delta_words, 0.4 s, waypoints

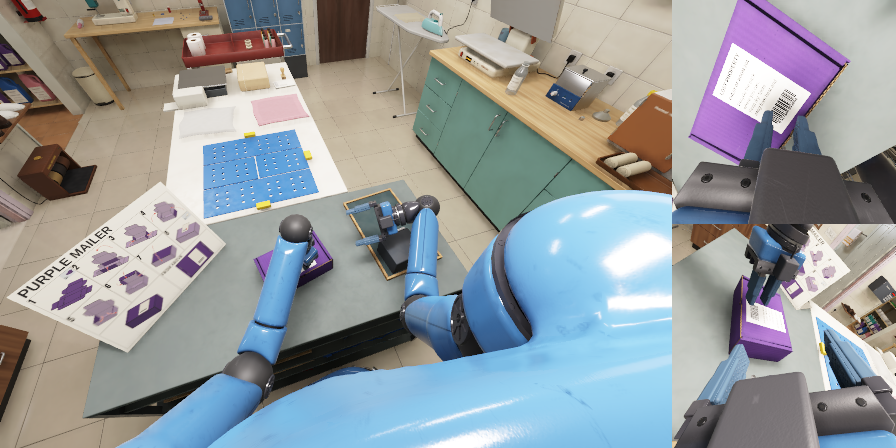R 59 634 459, -95 28 -13, -30 -73 61, 94. L -106 707 378, -5 99 15, 79 13 -60, 28. Base. Camera 817, 0 80 60, 100 0 0

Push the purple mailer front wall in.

R up 1 near 1 tipaway 0 L right 3 up 9 near 48 tipaway 11 ccw 27 tipright 3 open 62 B500500500
